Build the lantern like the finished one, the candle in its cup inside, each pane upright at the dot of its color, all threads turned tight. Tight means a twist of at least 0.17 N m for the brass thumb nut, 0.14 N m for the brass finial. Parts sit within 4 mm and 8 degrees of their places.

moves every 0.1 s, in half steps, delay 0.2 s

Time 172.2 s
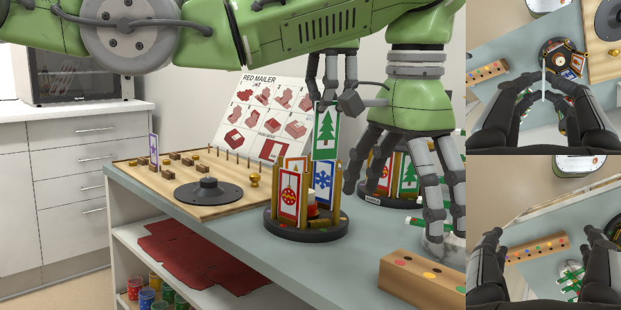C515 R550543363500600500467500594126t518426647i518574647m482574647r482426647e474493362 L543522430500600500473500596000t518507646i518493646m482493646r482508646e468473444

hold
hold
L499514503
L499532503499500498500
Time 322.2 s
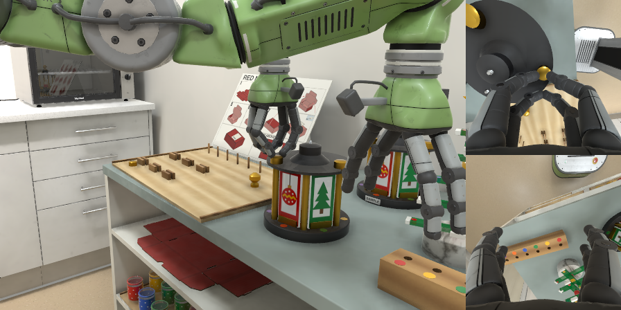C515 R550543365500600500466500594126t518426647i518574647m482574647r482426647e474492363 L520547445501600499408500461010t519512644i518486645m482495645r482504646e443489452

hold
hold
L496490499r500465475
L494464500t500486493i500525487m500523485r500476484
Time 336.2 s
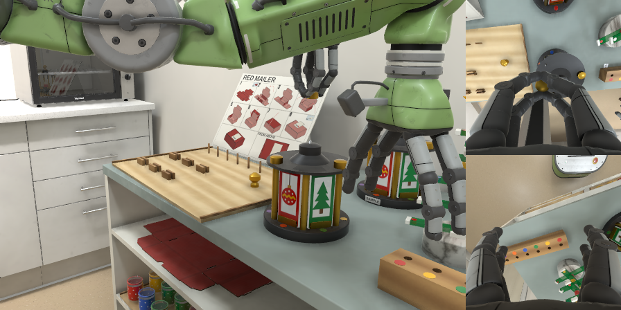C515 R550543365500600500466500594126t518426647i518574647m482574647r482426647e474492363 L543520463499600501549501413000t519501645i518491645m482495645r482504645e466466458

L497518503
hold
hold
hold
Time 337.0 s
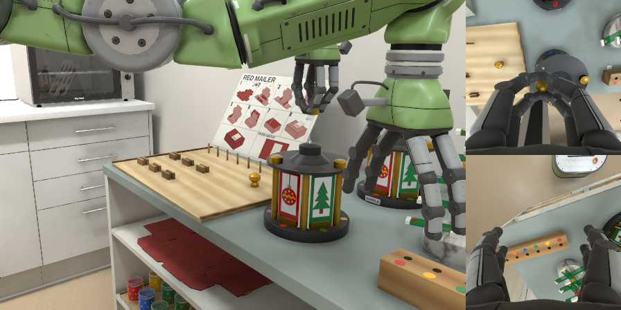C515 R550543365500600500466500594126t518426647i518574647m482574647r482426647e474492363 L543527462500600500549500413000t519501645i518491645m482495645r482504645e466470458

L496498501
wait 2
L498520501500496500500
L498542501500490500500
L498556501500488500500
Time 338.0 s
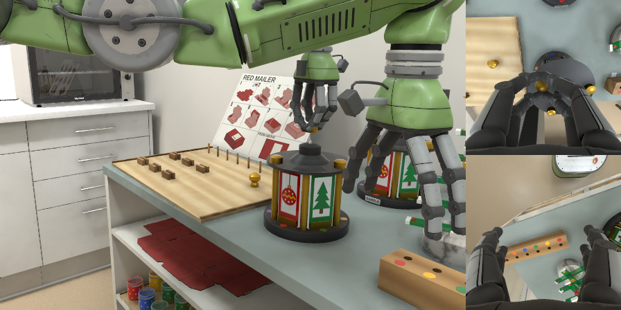C515 R550543365500600500466500594126t518426647i518574647m482574647r482426647e474492363 L543537462499600500555500416000t519501645i518491645m482495645r482504645e466475458

L496520501t499483489i500526485m500527483r500473483
Lt499484491i500524487m500525485r500475485
L496502499t499487493i500520490m500522488r500478488
L496500499t499486491i500522488m500524486r500477486
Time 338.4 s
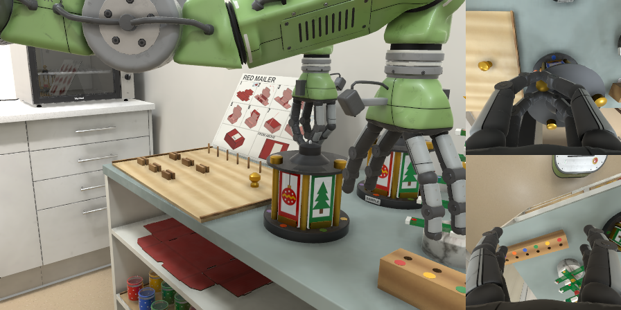C515 R550543365500600500466500594126t518426647i518574647m482574647r482426647e474492363 L543547463500600500557500418000t519500645i518491645m482495645r482504645e466479458

Lt499483489i500526485m500527483r500473483
L496500499500508500500t499479486i500531481m500532478r500468478
L496500499500546500500t499477484i500534478m500535475r500465475
L496500499500586500500
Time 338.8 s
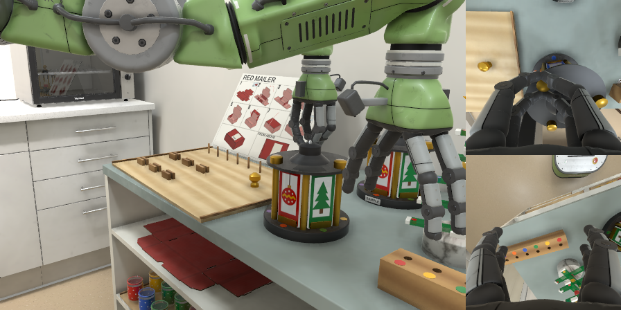C515 R550543365500600500466500594126t518426647i518574647m482574647r482426647e474492363 L543547463500600500557500418000t519501645i518491645m482495645r482504645e466479458

L496500499500604500500t499478485r500466475
L496500499500608500500
L496500501500610500500
L496500501500610500500
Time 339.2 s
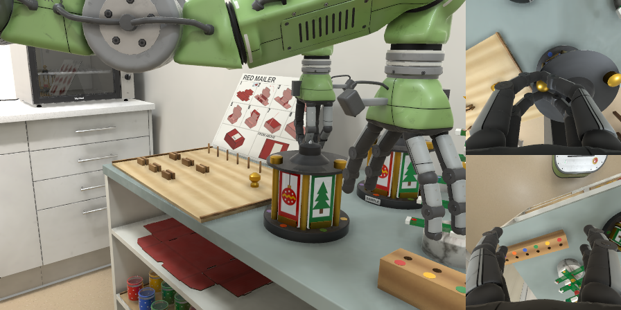C515 R550543365500600500466500594126t518426647i518574647m482574647r482426647e474492363 L543547462500600500507500400000t519500644i518491645m482495645r482504645e466481458

L496500501500608500500
L496500501500608500500
L496500501500608500500
L496500501500608500500
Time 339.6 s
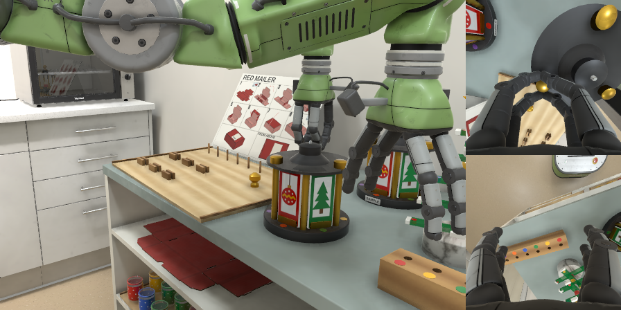C515 R550543365500600500466500594126t518426647i518574647m482574647r482426647e474492363 L543547463500600500440500420000t519500644i518491645m482495645r482504645e466484458

L496498501500610500500
L496498501500610500500
L496500501500608500500
L496500501500608500500
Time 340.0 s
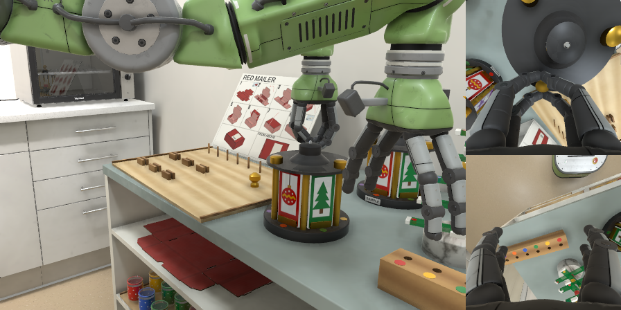C515 R550543365500600500466500594126t518426647i518574647m482574647r482426647e474492363 L543548463500600500401500489000t519500644i518491645m482495645r482504645e466487458

L496498499500608500500
L497498499500608500500t500478485
L497500499500608500500
L497498499500608500500
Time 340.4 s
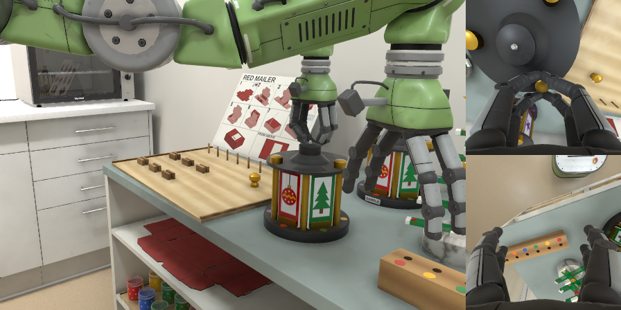C515 R550543365500600500466500594126t518426647i518574647m482574647r482426647e474492363 L543547463500600500431500573000t519500644i518491645m482495645r482504645e466491458

L497498497500608500500
L495498497500608500500
L495498497500610500500
L494498500500610500500
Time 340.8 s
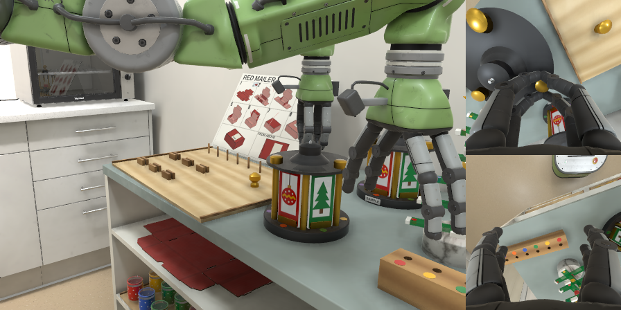C515 R550543365500600500466500594126t518426647i518574647m482574647r482426647e474492363 L543548463500600500505500600000t519500644i518491645m482495645r482504645e466493458

L494498502500608500500
L496500501500608500500
L496500501500608500500
L496498501500608500500
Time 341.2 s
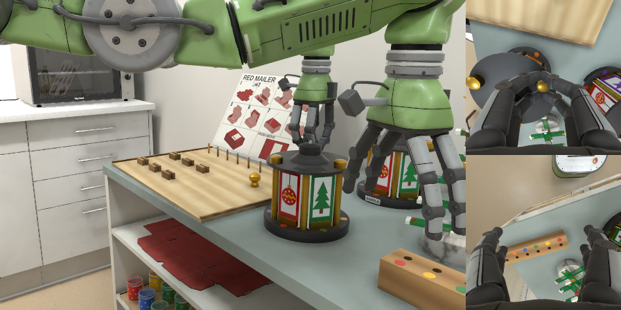C515 R550543365500600500466500594126t518426647i518574647m482574647r482426647e474492363 L543548462500600500570500571000t519500644i518491645m482495645r482504645e466496458

L496498501500608500500
L498498501500600500500
L498498501499564498500
hold
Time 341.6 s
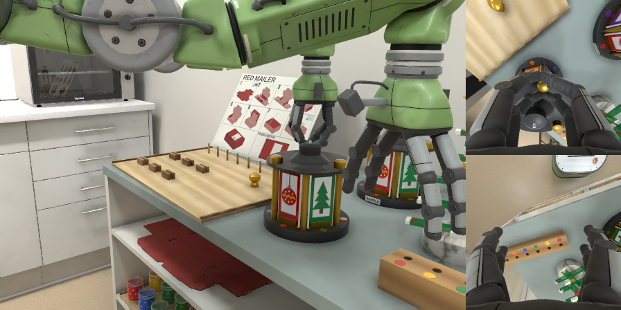C515 R550543365500600500466500594126t518426647i518574647m482574647r482426647e474492363 L543548462500600500599500488000t519500644i518491645m482495645r482504645e467498458

Lt499480487i500531481m500532479r500469479
L496498501500500500500t499486492i500523488m500524486r500476486
L496498501500498500500t499489494i500518491m500519489r500481489
L498498501500488500500t500495496i500513494m500513493r500487493
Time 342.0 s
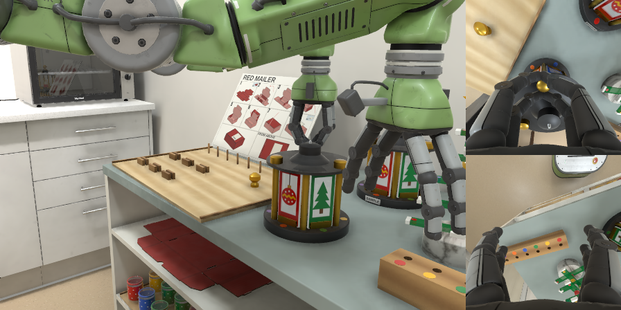C515 R550543365500600500466500594126t518426647i518574647m482574647r482426647e474492363 L543548463500600500592500461000t519500644i518491645m482495645r482504645e467499458

L498500501500472500500t500505500i500503499m500501498r500499498
L498498501500442500500t500512502i500497502m500493501r500508501
L498498501500412500500t500512502i500495502m500492501r500509501
L498500501500400500500
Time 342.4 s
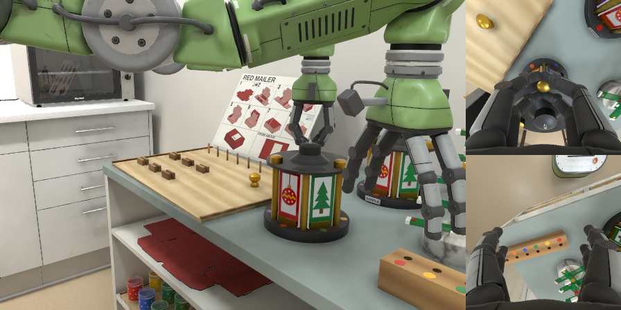C515 R550543365500600500466500594126t518426647i518574647m482574647r482426647e474492363 L543548463500600500597500476000t519504645i518491645m482493645r482505645e467499458

L496500501500398500500r500505501
L496498501500398500500i500499500m500499500
L496498501500396500500r500501500
L496498501500396500500
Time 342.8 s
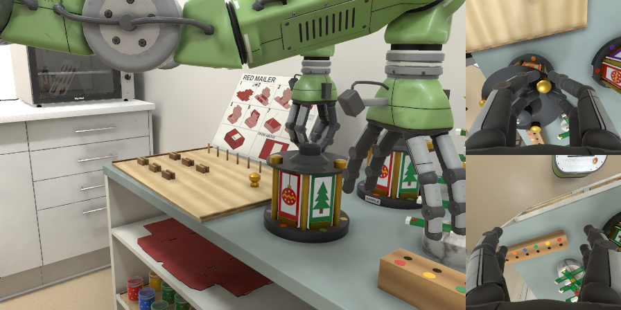C515 R550543365500600500466500594126t518426647i518574647m482574647r482426647e474492363 L543548463500600500588500548012t519514647i518486647m482486647r482514646e466496458

L498498501500396500500
L498498501500396500500
L496498501500398500500
L496498499500398500500e502492499
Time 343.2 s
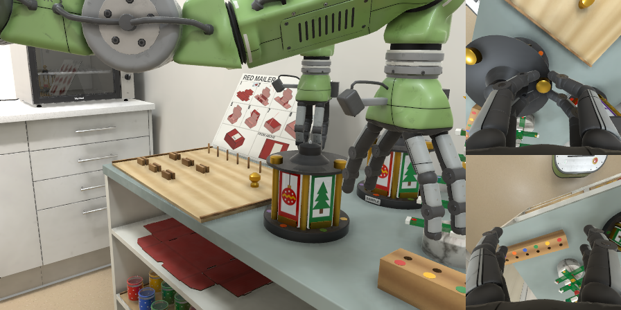C515 R550543365500600500466500594126t518426647i518574647m482574647r482426647e474492363 L543548463500600500528500596012t519514647i518486647m482486646r482514646e466493458

L496500499500396500500
L498498501500396500500
L498498501500398500500
L498498501500398500500
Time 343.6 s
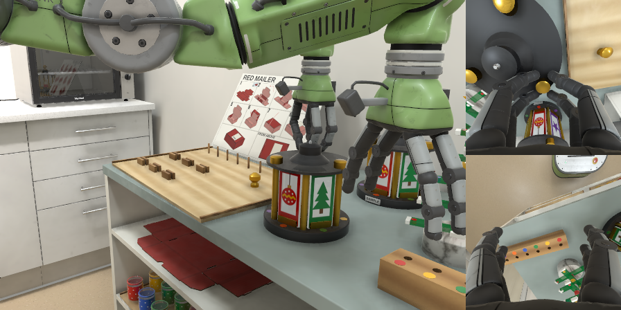C515 R550543365500600500466500594126t518426647i518574647m482574647r482426647e474492363 L543548462500600500461500592012t519514647i518486647m482486646r482514646e466490458

L496500501500396500500
L496498501500396500500
L498498501500398500500
L498498501501398497500
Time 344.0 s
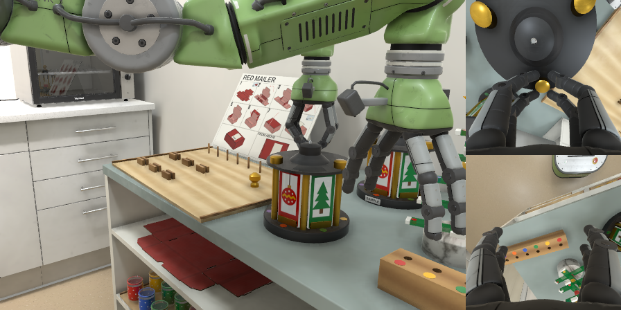C515 R550543365500600500466500594126t518426647i518574647m482574647r482426647e474492363 L543548463499600500404499529012t519514647i518486647m482486646r482514646e466486458

L496498501502398499500
L496498501500396500500
L498498501499396498500
L498498501499396498500
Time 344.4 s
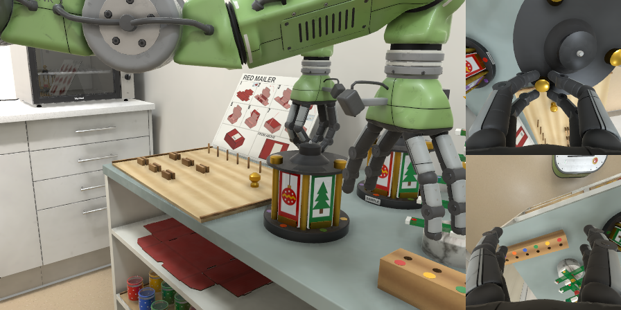C515 R550543365500600500466500594126t518426647i518574647m482574647r482426647e474492363 L543548462500600500411500454012t519514647i518486647m482486646r482514646e466482458

L496498501500396500500
L496498501500398500500
L496498501500398500500
L498498501500398500500
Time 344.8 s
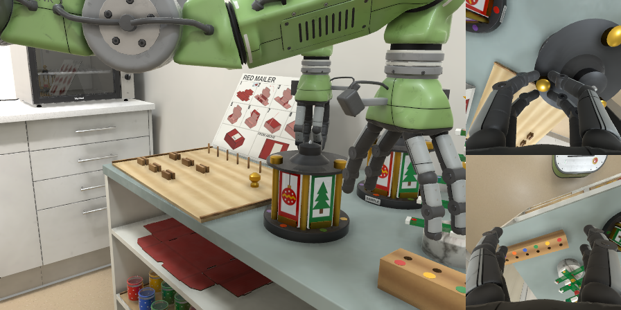C515 R550543365500600500466500594126t518426647i518574647m482574647r482426647e474492363 L543548463500600500470500405012t519514647i518486647m482486646r482514646e466478458

L498498501500404500500
L496500499500440500500
L496498501500478500500
L498498501
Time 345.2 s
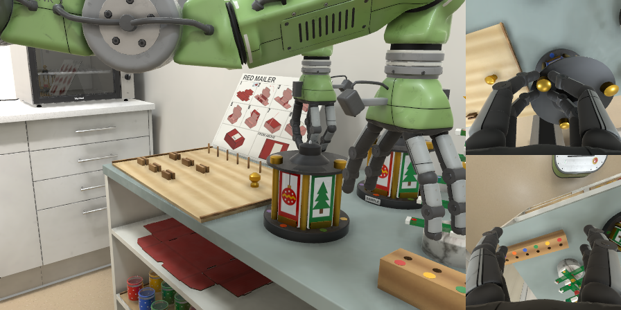C515 R550543365500600500466500594126t518426647i518574647m482574647r482426647e474492363 L543548463500600500539500408012t519514647i518486647m482486646r482514646e466476458

Le497550499
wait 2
Lt500497500i500503500m500502500r500498500
Lt500495500i500505500m500505500r500496500
Li500505500r500496500
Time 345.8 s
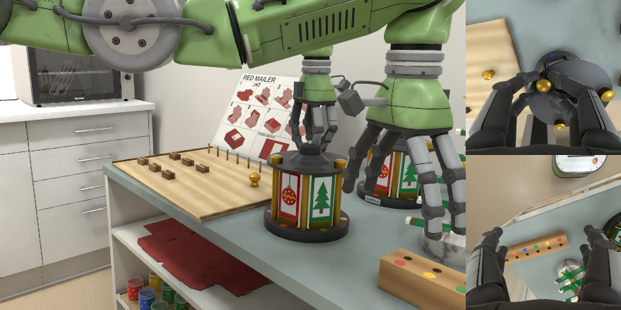C515 R550543365500600500466500594126t518426647i518574647m482574647r482426647e474492363 L543548463500600500543500410012t519514647i518486647m482486646r482514646e466476458

Lt500495500i500505500m500505500r500495500
Lt500495500i500505500m500505500r500495500
Lt500495500i500505500m500505500r500495500
Lr500495500
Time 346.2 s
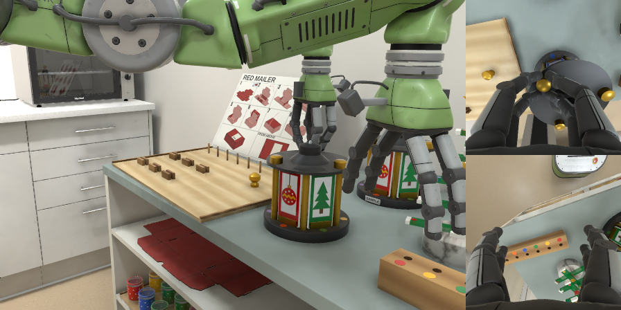C515 R550543365500600500466500594126t518426647i518574647m482574647r482426647e474492363 L543548463500600500543500410002t519509647i518491647m482491647r482510646e466476458

Lt499491496i500513494m500511495r500489495
Lt499485493i500521489m500520490r500481490
Li500522489r500481490
L496498501500508500500t500485492i500522488m500521489r500480489
L496498501500546500500t500483490i500526485m500524486r500476486
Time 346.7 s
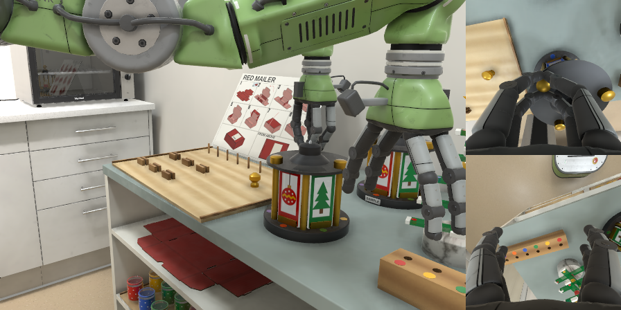C515 R550543365500600500466500594126t518426647i518574647m482574647r482426647e474492363 L543548463500600500543500410000t519505647i518494647m482495646r482506646e466476458

L496498499500586500500t500480488i500529482m500527483r500473483
L496498499499604498500t500479488i500531481m500529482r500471482
L496498499499608498500t499477486i500534477m500532478r500468479
L494498502500610500500t499477485i500535474m500535475r500465476
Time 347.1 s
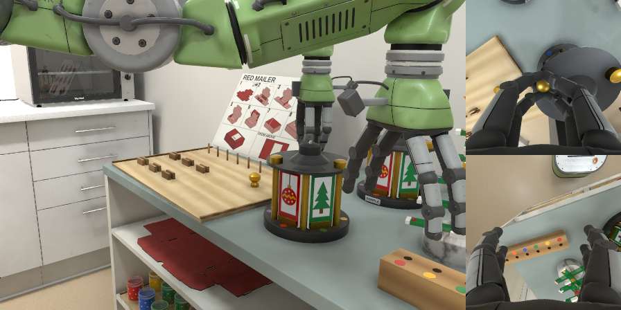C515 R550543365500600500466500594126t518426647i518574647m482574647r482426647e474492363 L543548463500600500501500400000t519504646i518494647m482496646r482505646e466478458

L496498499500610500500t499476484i500537473m500536474r500464474
L496498501500608500500
L496498501500610500500i500538472
L496498501500610500500
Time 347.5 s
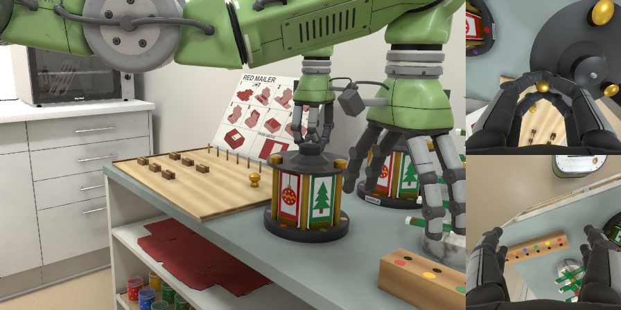C515 R551543365500600500466500594126t518426647i518574647m482574647r482426647e474492363 L543548462500600500427500432000t519503645i518495647m482496646r482505646e466481458

L496498501498608501500
L496498501498608501500
L496498501500610500500
L496498499500610500500
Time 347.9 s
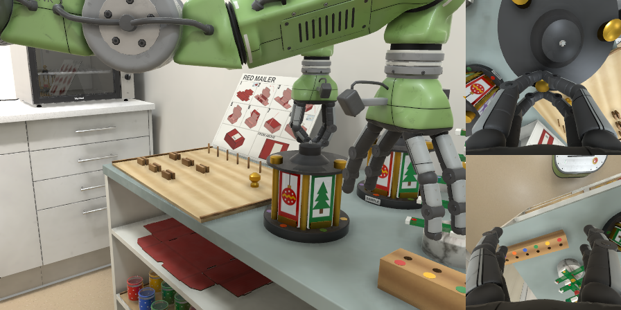C515 R550543365500600500466500594126t518426647i518574647m482574647r482426647e474492363 L543548463500600499400500507000t519503645i518494647m482496646r482505646e466484458

L496498499500610500500
L496498499500608500500
L496498499500608500500
L496498499500610500500
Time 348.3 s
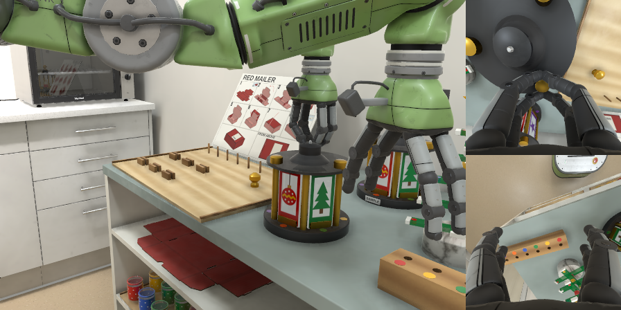C515 R551543365500600500466500594126t518426647i518574647m482574647r482426647e474492363 L543548463500600500437500578000t519503645i518494647m482496646r482505646e466488458

L496498499500610500500
L496498499500610500500
L495498497500610500500
L495498497500610500500
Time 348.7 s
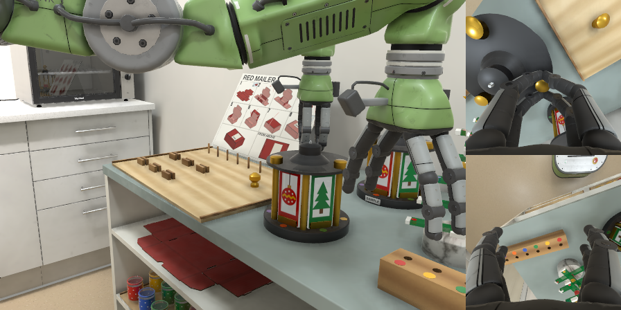C515 R551543365500600500466500594126t518426647i518574647m482574647r482426647e474492363 L543548463500600500504500600000t519503646i518494647m482496646r482505646e466491458

L494498500498610501500
L494498502498608501500
L496498501500608500500
L496498501499608498500
